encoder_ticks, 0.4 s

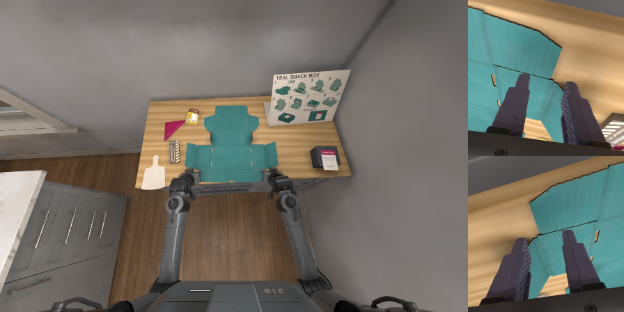R joints -14 1 -7 101 -2 -56 10, 444 -181 42, 50 9 -86, -1 99 10, 35. L joints -16 -7 2 102 -2 -56 -1, 440 207 42, 50 -8 -86, -2 99 -10, 35. Torso joints 629. Base. Head 0 69. Camera 216 0 876, 36 0 -93, 0 -100 0
1884,2058,1968,3196,2025,1412,2156,35,1869,1968,2075,3207,2021,1408,2036,35,629,0,0,2048,2047,2830

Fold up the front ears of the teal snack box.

1883,2059,1968,3166,2027,1442,2156,35,1869,1969,2076,3177,2020,1437,2036,35,629,0,0,2048,2047,2830
